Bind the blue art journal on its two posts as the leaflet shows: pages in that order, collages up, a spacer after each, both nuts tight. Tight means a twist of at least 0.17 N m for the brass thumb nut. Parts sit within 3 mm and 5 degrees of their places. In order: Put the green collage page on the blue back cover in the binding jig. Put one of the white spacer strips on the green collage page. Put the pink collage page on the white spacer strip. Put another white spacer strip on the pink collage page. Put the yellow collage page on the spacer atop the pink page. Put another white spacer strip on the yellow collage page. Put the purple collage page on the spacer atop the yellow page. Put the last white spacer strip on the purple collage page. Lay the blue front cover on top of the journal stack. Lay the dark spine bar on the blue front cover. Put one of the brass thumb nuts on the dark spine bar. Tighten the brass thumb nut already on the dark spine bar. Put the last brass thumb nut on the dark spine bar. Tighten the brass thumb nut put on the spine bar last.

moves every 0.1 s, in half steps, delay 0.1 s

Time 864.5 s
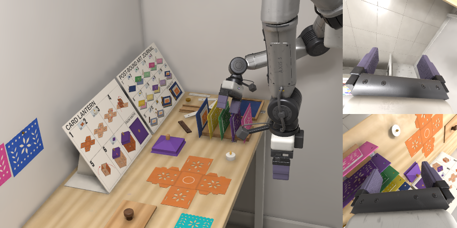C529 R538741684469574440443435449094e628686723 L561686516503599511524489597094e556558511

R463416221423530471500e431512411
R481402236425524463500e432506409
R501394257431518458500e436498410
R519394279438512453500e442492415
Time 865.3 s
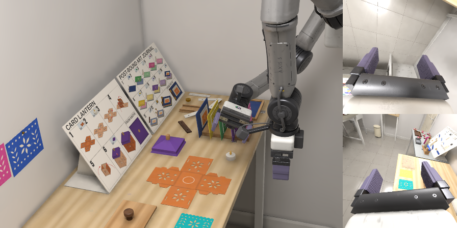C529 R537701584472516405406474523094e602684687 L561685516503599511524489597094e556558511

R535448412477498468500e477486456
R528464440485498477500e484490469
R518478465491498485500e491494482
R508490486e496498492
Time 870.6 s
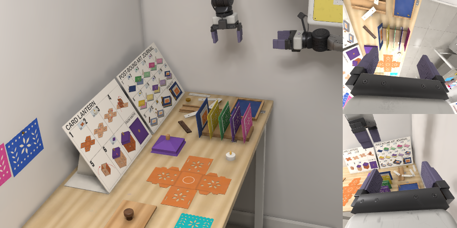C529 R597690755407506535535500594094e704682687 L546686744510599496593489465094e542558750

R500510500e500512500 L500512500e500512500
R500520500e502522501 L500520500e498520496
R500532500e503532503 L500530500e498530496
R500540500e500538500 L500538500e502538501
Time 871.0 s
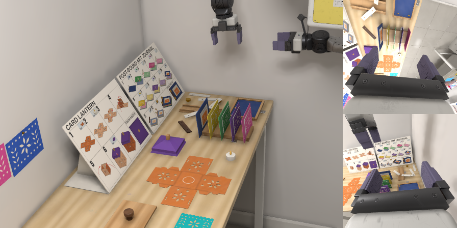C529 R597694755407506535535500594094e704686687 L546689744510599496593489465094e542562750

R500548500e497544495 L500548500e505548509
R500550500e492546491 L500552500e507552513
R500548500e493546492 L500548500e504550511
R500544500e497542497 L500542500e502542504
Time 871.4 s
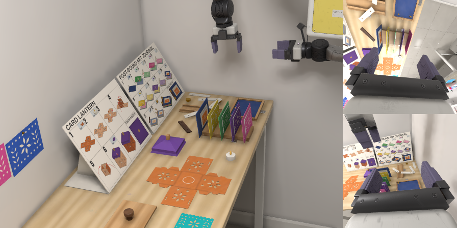C529 R597704755407506535535500594094e702696685 L546700744510599496593489465094e543573752

R500538500e503538503 L500538500e500538497
R500538500e503540503 L500538500e500538497
R500540500e500542500 L500542500e500542500
R500544500e498542499 L500544500e500544503
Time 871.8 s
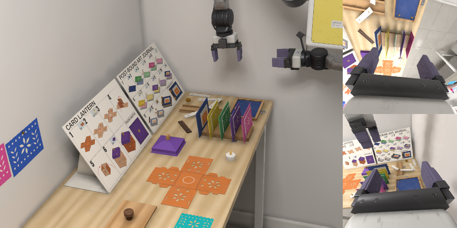C529 R597713755407506535535500594094e703705685 L546708744510599496593489465094e543582752

R500540500e500540500 L500540500e500540500
R500538500e502538501 L500536500e500536497
R500540500e500540500 L500540500e502540501
R500540500e502540501 L500540500e500540500
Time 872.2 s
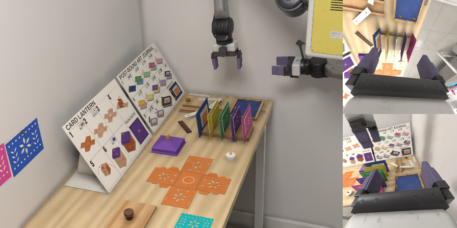C529 R597722755407506535535500594094e703714685 L546717744510599496593489465094e543591752

R500540500e502540501 L500540500e500540500
R500540500e500540500 L500540500e500540500
R500540500e498540499 L502540501e500540500
R500540500e500540500 L500540500e500540500
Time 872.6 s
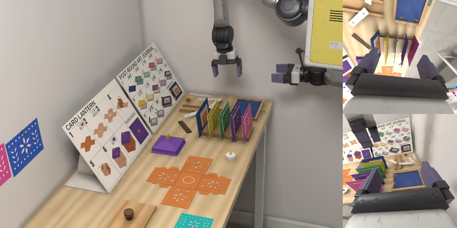C529 R597731755407506535535500594094e703723685 L546726744510599496593489465094e543600752

R500538500e502540501 L500538500e500538497
R500540500e502542501 L500540500e500540500
R500540500e502542501 L500540500e500540500
R500542500e500542500 L500542500e500542500
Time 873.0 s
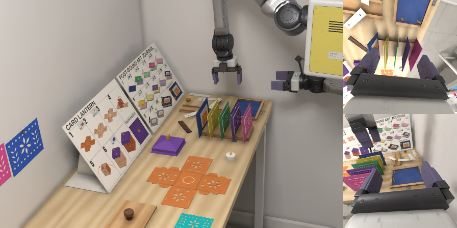C529 R597740755407506535535500594094e703732686 L546735744510599496593489465094e543609752

R500538500e503540503 L500538500e498538496
R500532500e508536509 L500532500e493530487
R500522500e508526509 L500520500e494520485
R500512500e503514505 L500510500e498510493
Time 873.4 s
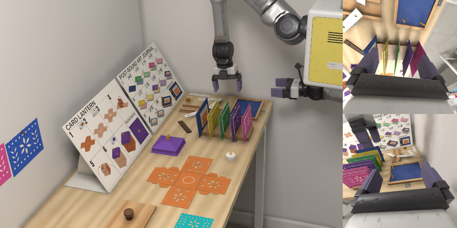C529 R597748755407506535535500594094e704739687 L546743744510599496593489465094e542616750

L500504500e500504500
hold
hold
L500502500500500500460
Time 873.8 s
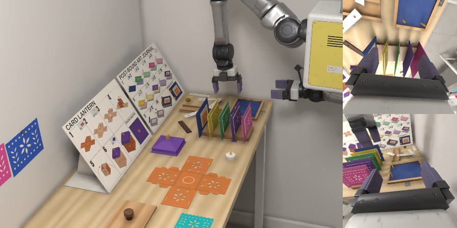C529 R597748755407506535535500594094e704740687 L546743744510599496593489465094e542616750

L500506497500500500460
L501512493500498500460
L500516490
L500520490
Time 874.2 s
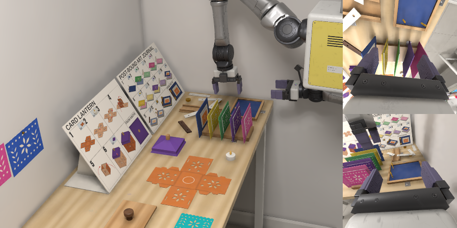C529 R597748755407506535535500594094e704740687 L547745743510599496593489466091e544619754

L498528486500498500460
L498536480500498500460
L497544475500498500461
L496548473
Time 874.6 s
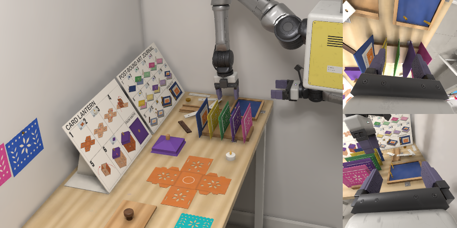C529 R597748755407506535535500594094e704740687 L546752739510599496594489467055e546628760

L496540476
L498528483e491534505
L498514493e490518497
L498504499e496504499
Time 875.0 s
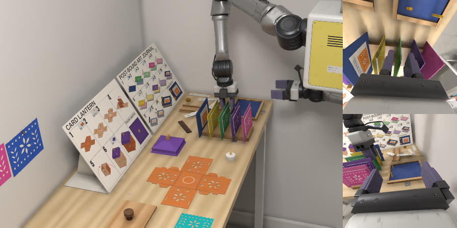C529 R597748755407506535535500594094e704740687 L546760735510599496594489467030e544636762

Le502500501
L500500500500500500470
hold
hold
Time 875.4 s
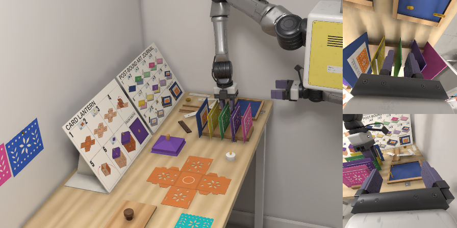C529 R597748755407506535535500594094e704740687 L545760735510599496594489467030e544636762

hold
hold
hold
hold
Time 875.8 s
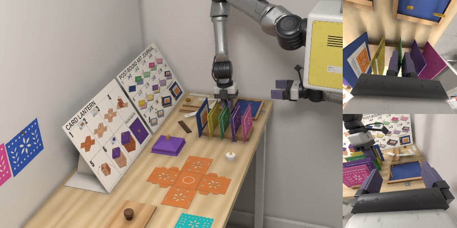C529 R597748755407506535535500594094e704740687 L545760735510599496594489467005e544636762

hold
hold
hold
Le521506519
L499500502e533508529
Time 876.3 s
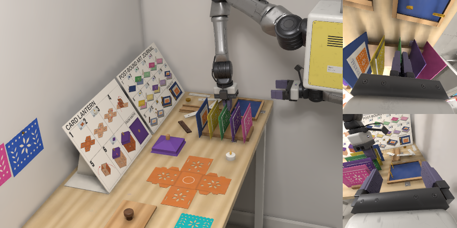C529 R597748755407506535535500594094e704740687 L546760735511599496594489467004e545637763

L501484508
L501460518
L504440537
L511428553
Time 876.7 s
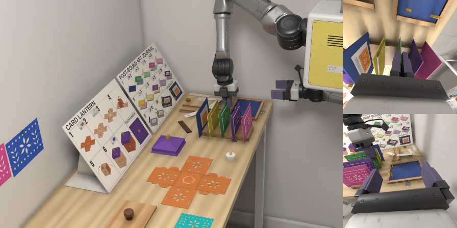C529 R598748755407506535535500594094e704740687 L546754738510599496594489467004e550628763

L515432558e499410450
L511444553e512432466
L510452549502500501500e556454507
L511452553500500500500e599464536
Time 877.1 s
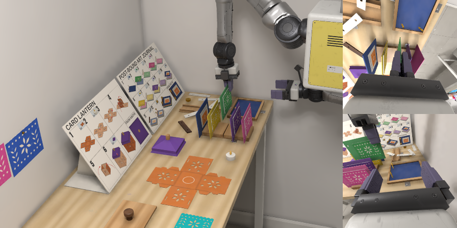C529 R597748755407506535535500594094e704740687 L548740750510599497594489467004e555612758

L516448559e612468536
L519446562498502493500e576464510
L525462561497502482500e528478497
L528482558493502471500e503502503
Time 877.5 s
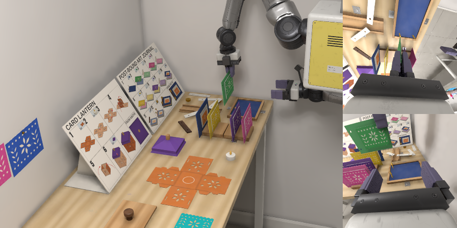C529 R598748755407506535535500594094e704740687 L552729763514599496593486466004e571606761

L531494551492504465500e490520510
L532500546493504464500e480528512
L529504544493504464500
L529506544492504462500
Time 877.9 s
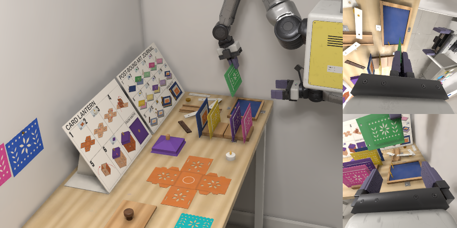C529 R598748755407506535535500594094e704740687 L559728774538592489585460465004e569611764

L529506541493504461500
L527508540494504462500
L522514533493504464500
L518524522492506462500
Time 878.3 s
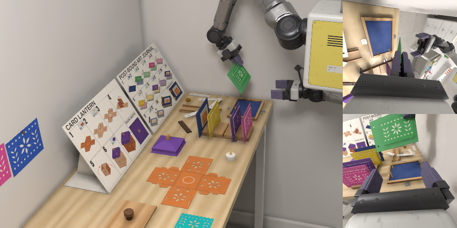C529 R597748755407506535535500594094e704740687 L565729783562576482569436465004e561622767

L512534510492504462500e455576508
L507542503493504464500e455586505
L506544499494504462500e454590499
L505544497493504464500e439596484
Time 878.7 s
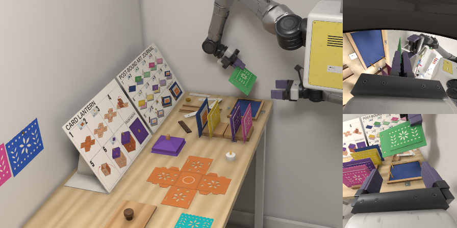C529 R597748755407506535535500594094e704740687 L568737785580555475546418467004e551641768

L505536497493502471500e401588444
L498520499497500485500e386572416
L493506502e414548425
L496500505503498500500e459522459
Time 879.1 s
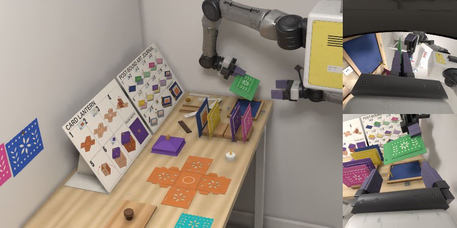C529 R597749754407506535535500594094e704740687 L568744784588539472530409470004e531656754

Le489506488
hold
hold
hold
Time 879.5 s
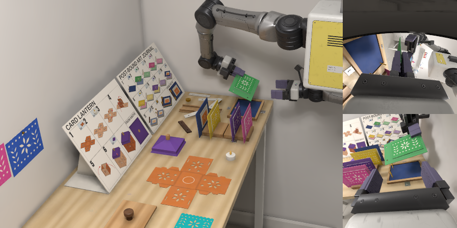C529 R598748755407506535535500594094e704740687 L568743785588539473530410469004e529657753

hold
L496496502
L489492501498500499500
L480488502498498499500
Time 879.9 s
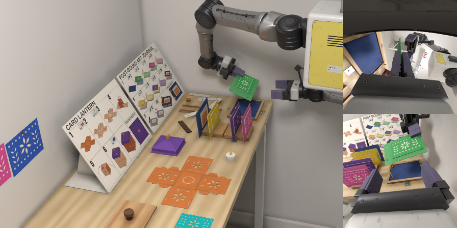C529 R598748755407506535535500594094e704740687 L567743785588539473530410470004e529657752

L476484501500496497500e479504475
L472484500500496497500e474506466
L470486499500496497500e470514461
L473488496500496497500e462526451
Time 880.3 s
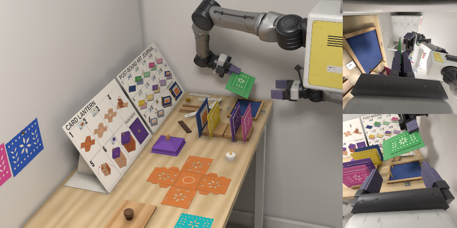C529 R597748755407506535535500594094e704740687 L562740785589537475530409471004e524658746

L479494494500496497500e463538447
L488498496500498497500e474536456
R500500500 L494500498e484528472
L497500500e493516484
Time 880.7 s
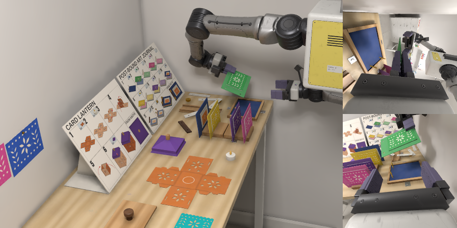C529 R597749754407506535535500594094e704740687 L558739784590535476528408471004e518665736

L498502499500498497500
L497506497e500504497
L498508496e499512494
Re498498496 L504510495500500497500e498518493
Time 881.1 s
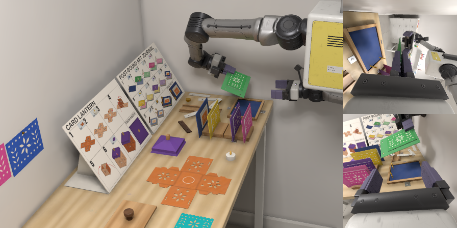C529 R597748755407506535535500594094e705740688 L557740784591534477528408472004e517667735

L511512496498502496500e501526496
L518520499e501538493
L526524500498504496500e504542495
L529518503500504497500e506530502
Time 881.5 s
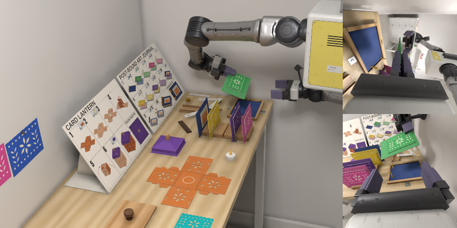C529 R597748755407506535535500594094e704740687 L559743783591532476525407472004e517674734

L526512506500504497500e506526499
L525510504500504497500e506526502
L523510503501504498500e506520502
L520508504500504500500e506516505
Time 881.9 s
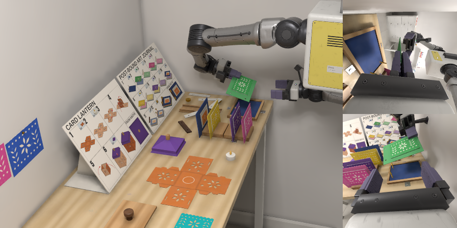C529 R597748755407506535535500594094e704740687 L565745784591530473523407472004e519679734

L516504505498504499500e508514506
L510502503
L504502501
hold
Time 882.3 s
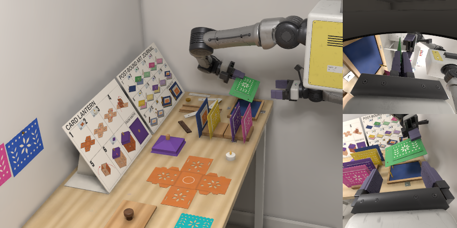C529 R597748755407506535535500594094e704740687 L568746785591530471521407471004e520681735

L500500500
hold
hold
L500508500499502494500
L500518500497502485500
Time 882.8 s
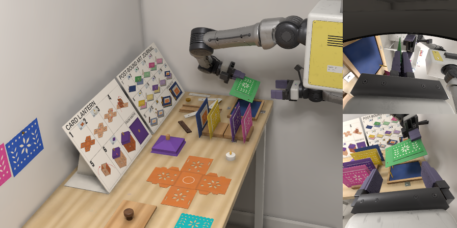C529 R597748755407506535535500594094e704740687 L568747785591528470520406471004e520683735

L503528500496502476500
L504532498494504472500
L503534500494504475500
L503532500496502479500
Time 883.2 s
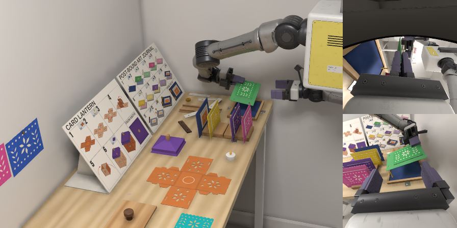C529 R597748755407506535535500594094e704740687 L568754784594510467501403475004e527699735

L503528500497502487500
L501524498498502493500
hold
L500504500
